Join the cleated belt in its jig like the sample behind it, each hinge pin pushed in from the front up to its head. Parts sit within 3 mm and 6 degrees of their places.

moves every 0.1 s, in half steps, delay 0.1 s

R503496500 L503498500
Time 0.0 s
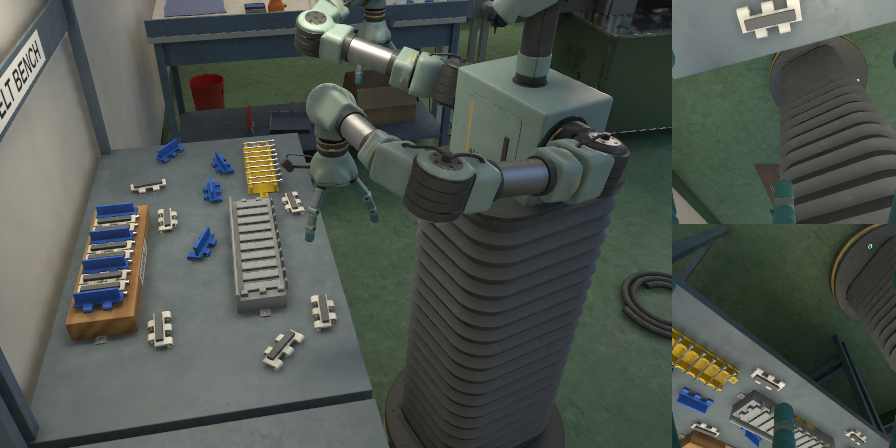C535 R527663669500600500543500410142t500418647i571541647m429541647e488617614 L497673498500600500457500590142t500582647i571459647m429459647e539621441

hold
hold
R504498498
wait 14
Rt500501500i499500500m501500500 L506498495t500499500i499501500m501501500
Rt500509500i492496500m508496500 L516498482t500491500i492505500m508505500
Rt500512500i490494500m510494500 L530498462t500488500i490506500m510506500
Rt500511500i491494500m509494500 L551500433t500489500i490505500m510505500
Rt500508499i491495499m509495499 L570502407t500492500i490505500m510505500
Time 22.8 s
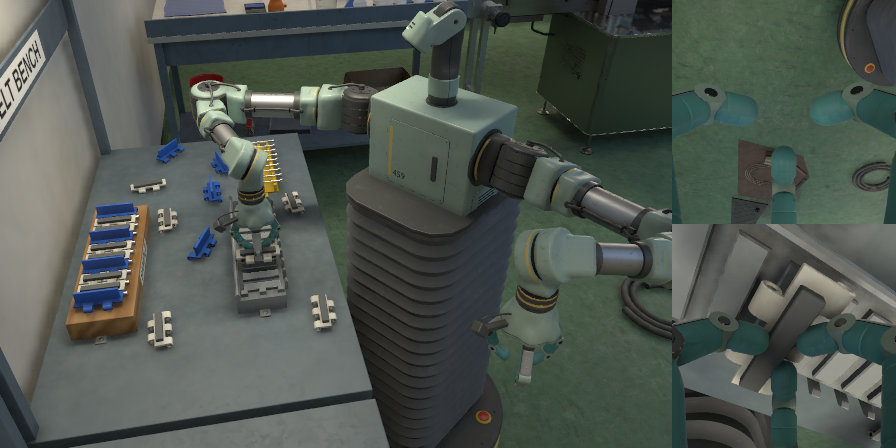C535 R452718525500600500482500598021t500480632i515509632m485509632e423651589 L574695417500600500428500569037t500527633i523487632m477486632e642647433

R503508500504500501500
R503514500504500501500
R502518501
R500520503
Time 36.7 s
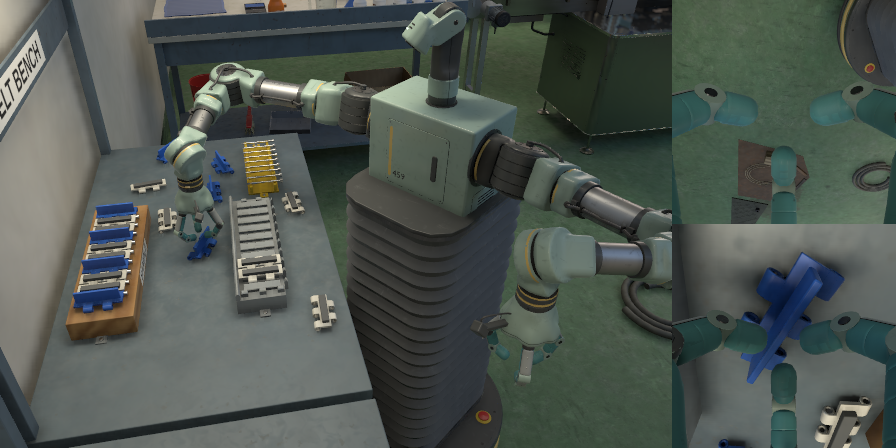C535 R412728555500600500402500519024t500479632i517510632m483510632e431652620 L574695417500600500428500569037t500527633i523487632m477486632e642648432

R502514501t500502501i499500501m501500501
Rt500501500i499499500m501499500
Rt500502499i498498499m503498499
Rt500501500i500499500m501499500
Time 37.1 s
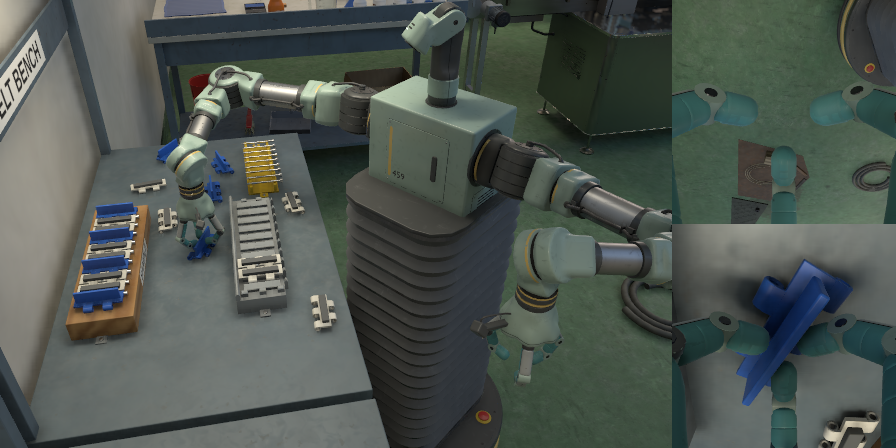C535 R412732554500600500402500519021t500481632i515509632m485509632e430653620 L574695417500600500428500569037t500527633i523487632m477486632e642648432

Rt500502499i497498498m503498498
Rt500504501i497499501m503498501
Rt500504501i497499501
Rt500504501i498499502m503499502
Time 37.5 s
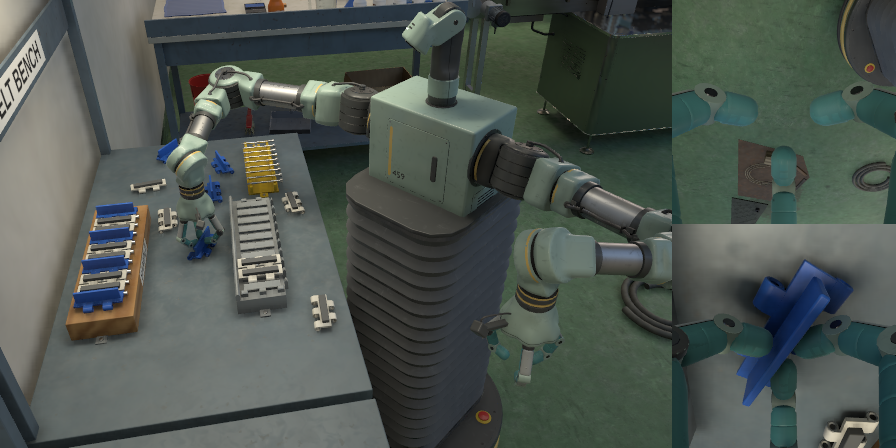C535 R412732554500600500402500519013t500485632i512507632m488507632e430653620 L574695417500600500428500569037t500527633i523487632m477486632e642648432

Rt500504501i497498501m504498501
Rt500499500i496498500m504498500
Ri496497500m500500499
Ri495497499
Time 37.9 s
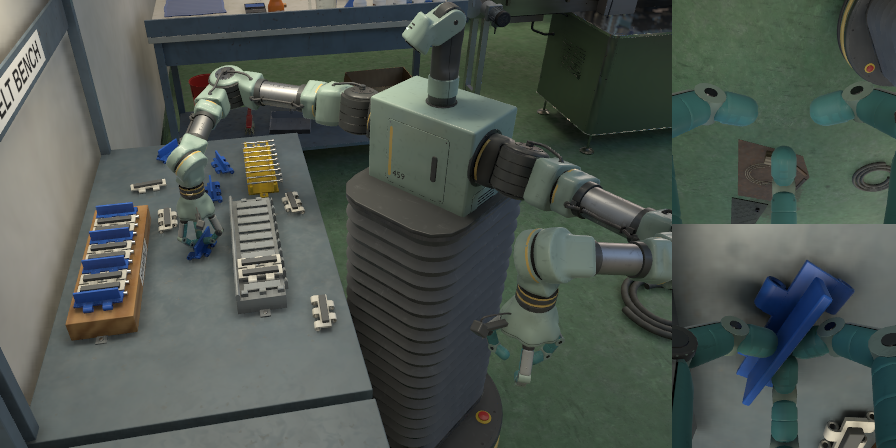C535 R412732554500600500402500519008t500486633i510506633m491506633e430653620 L574695417500600500428500569037t500527633i523487632m477486632e642648432

Ri495497500
Rt500501500i497498500m500499500
Rt500503498i498498497m503498498
Rt500506497i497497495m506496496
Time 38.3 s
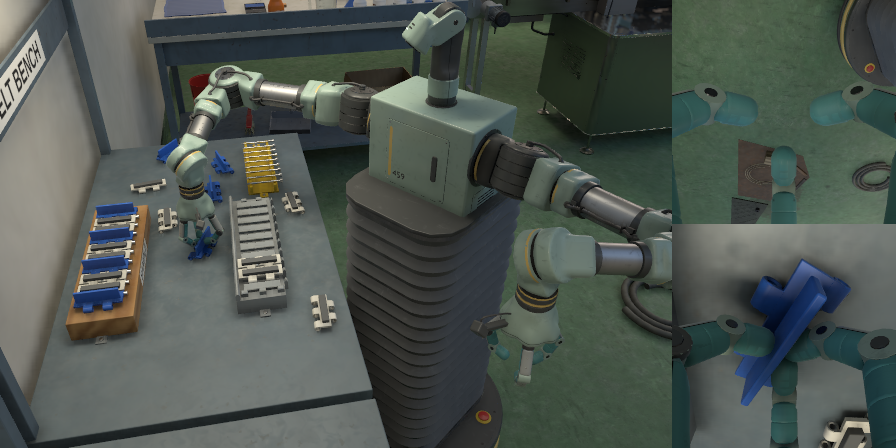C535 R412732554500600500402500519006t500485633i506504633m490505632e430653620 L574695417500600500428500569037t500527633i523487632m477486632e642648432

Rt500506496i495496494m507496495
R502492501
R502482501
R502468501t500505498
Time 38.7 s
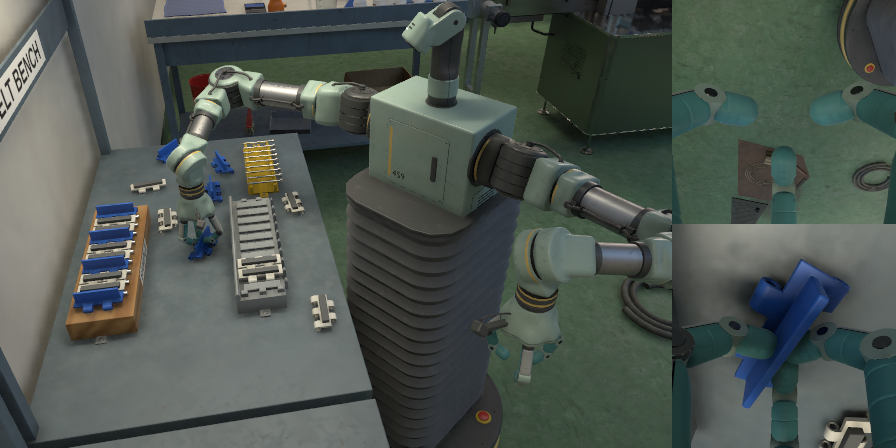C535 R412731555500600500402500519004t500486632i506504632m493505631e430653620 L574695417500600500428500569037t500527633i523487632m477486632e642648432

R503452500i494496496
R507436493500504500500
R517418483500512500500m505496497e497468488
R534414463500526500500
